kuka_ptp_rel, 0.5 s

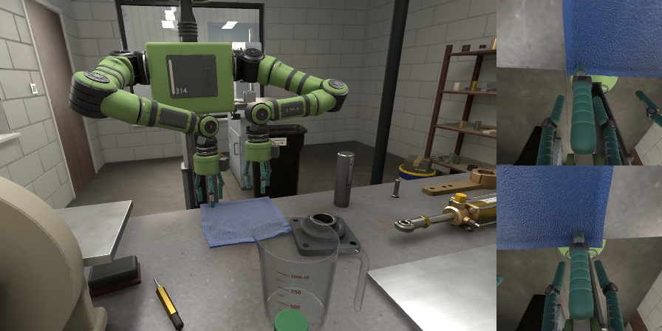R joints 79 9 -115 116 -114 72 -97, 301 15 12, 4 0 -100, 50 -87 2, 60. L joints 59 55 -90 137 56 -86 113, 303 172 38, 4 1 -100, 50 -87 1, 60. Torso joints 828. Camera 1049 -37 372, -92 21 -32, 24 97 -3

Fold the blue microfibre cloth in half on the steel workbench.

R: PTP_REL {A1 -3.16, A2 -7.93, A3 -8.77, A4 4.75, A5 -21.42, A6 13.19, A7 18.70}
R: GRIP(59.5)
L: PTP_REL {A1 -10.45, A2 0.02, A3 -9.59, A4 3.41, A5 -37.22, A6 -0.42, A7 10.01}
